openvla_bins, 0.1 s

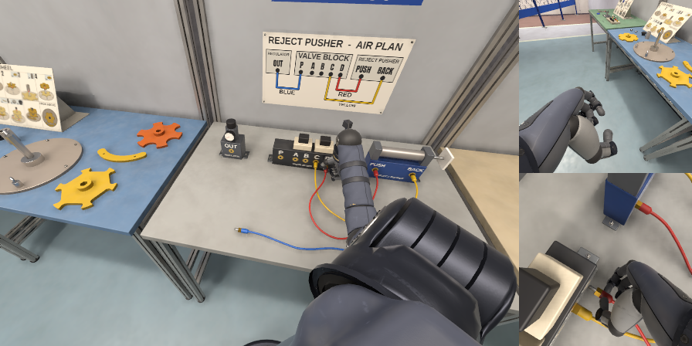R 261 -7 852, -52 29 81, 82 45 36, 2, tips 19 34 106, 18 57 108, 7 45 63, -10 43 55, -22 42 50. L -545 317 246, 19 17 97, 97 10 -21, 14, tips 17 -26 107, 17 -68 108, 7 -43 74, -10 -40 66, -21 -39 60. Base. Head -42 45. Camera 636, 0 -70 -71

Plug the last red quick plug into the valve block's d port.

128 128 128 128 128 128 0 128 128 128 128 128 128 128 128 128 128 128 128 128 128 128 128 128 128 128 128 128 39 128 128 128 128 128 128 128 128 128 128 128 128 128 128 128 128 128 128 128 128
